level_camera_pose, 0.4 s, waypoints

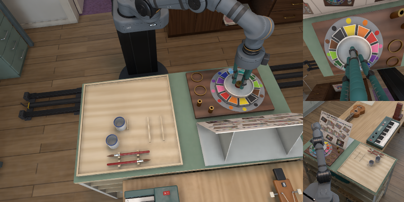R 353 810 548, 7 100 -7, -78 1 -62, 35. Base. Camera 880, -6 87 50, 100 7 0
R588702387507600493422501438035 B500500500

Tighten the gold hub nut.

R588702387507600493501493400035 B500499500
